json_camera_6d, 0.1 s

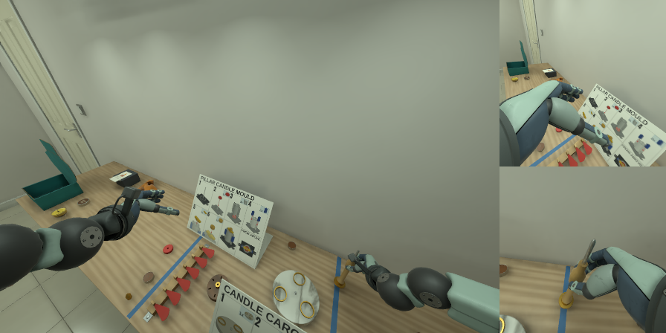R 352 341 579, -32 52 79, 80 -29 52, 18, tips 13 23 104, 21 53 105, 4 54 105, -9 34 51. L -218 95 440, 60 17 78, 70 37 -62, 81, tips 13 10 103, 18 -89 104, 3 -89 105, -11 -90 102. Base. Camera 747, 0 -86 -51
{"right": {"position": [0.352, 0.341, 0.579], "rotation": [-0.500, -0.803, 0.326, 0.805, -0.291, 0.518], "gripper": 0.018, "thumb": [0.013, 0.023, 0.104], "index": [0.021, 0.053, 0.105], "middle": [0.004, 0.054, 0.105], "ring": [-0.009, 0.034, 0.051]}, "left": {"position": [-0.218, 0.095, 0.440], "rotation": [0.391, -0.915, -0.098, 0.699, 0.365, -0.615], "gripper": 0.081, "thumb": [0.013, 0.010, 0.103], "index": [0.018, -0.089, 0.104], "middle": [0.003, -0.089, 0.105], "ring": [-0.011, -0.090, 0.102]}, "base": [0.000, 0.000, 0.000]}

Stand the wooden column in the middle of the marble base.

{"right": {"position": [0.313, 0.324, 0.561], "rotation": [-0.673, -0.713, 0.197, 0.603, -0.374, 0.705], "gripper": 0.004, "thumb": [0.016, 0.050, 0.093], "index": [0.018, 0.039, 0.100], "middle": [0.004, 0.040, 0.099], "ring": [-0.009, 0.034, 0.049]}, "left": {"position": [-0.217, 0.095, 0.439], "rotation": [0.391, -0.915, -0.099, 0.699, 0.365, -0.615], "gripper": 0.081, "thumb": [0.013, 0.010, 0.103], "index": [0.018, -0.089, 0.104], "middle": [0.003, -0.089, 0.105], "ring": [-0.011, -0.090, 0.102]}, "base": [0.000, 0.000, 0.000]}
